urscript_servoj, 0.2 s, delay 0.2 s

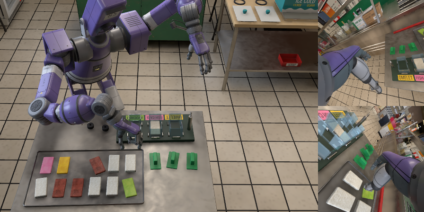R joints 106 36 -57 96 66 -72 -18, 626 -91 934, 33 -17 -93, 45 89 0, 34, tips 15 13 124, 15 81 126, 6 44 74, -10 40 66. L joints 20 123 39 105 107 -70 35, 500 294 1133, 0 0 -100, -100 0 0, 96, tips 15 12 123, 21 -106 124, 4 -106 125, -13 -107 122. Torso joints 316. Base. Camera 1419 -445 2019, -61 37 -70, 50 87 3
servoj([1.8551, 0.6262, -1.0026, 1.6708, 1.1511, -1.2639, -0.3100]) # right
rq_move(165) # right
set_thumb([0.015, 0.013, 0.124]) # right
set_index([0.015, 0.081, 0.126]) # right
set_middle([0.006, 0.044, 0.074]) # right
set_ring([-0.010, 0.040, 0.066]) # right
servoj([0.3540, 2.1453, 0.6807, 1.8255, 1.8600, -1.2215, 0.6165]) # left
rq_move(0) # left
set_thumb([0.015, 0.012, 0.123]) # left
set_index([0.021, -0.106, 0.124]) # left
set_middle([0.004, -0.106, 0.125]) # left
set_ring([-0.013, -0.107, 0.122]) # left
set_torso([0.316])
set_base([0.000, 0.000, 0.0000])

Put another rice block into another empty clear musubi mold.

servoj([1.8198, 0.6809, -0.9496, 1.4090, 1.2697, -1.1783, -0.6425]) # right
rq_move(164) # right
set_index([0.015, 0.080, 0.126]) # right
servoj([0.3535, 2.1462, 0.6809, 1.8247, 1.8606, -1.2222, 0.6160]) # left
